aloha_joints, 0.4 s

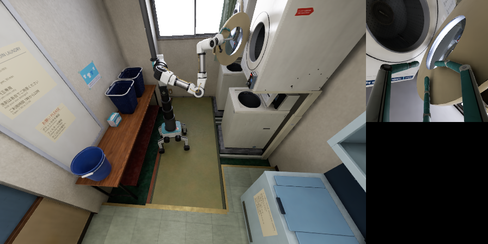R joints 64 27 -13 122 52 -74 -71, 647 -90 1589, 79 61 -1, -61 79 0, 49, tips 0 -32 200, 27 15 199, -27 15 200. Torso joints 479. Base. Camera 132 -1356 1950, 3 68 -73, 99 -11 -6
[1.112, 0.468, -0.235, 2.126, 0.913, -1.296, -1.233, 0.28, 0.000, -0.032, 0.200, 0.027, 0.015, 0.199, -0.027, 0.015, 0.200, 0.479, 0.000, 0.000, 0.000]

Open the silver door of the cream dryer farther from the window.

[1.214, 0.308, -0.459, 2.260, 0.619, -1.455, -0.970, 0.29, 0.000, -0.032, 0.200, 0.028, 0.016, 0.199, -0.027, 0.016, 0.200, 0.478, 0.000, 0.000, 0.000]
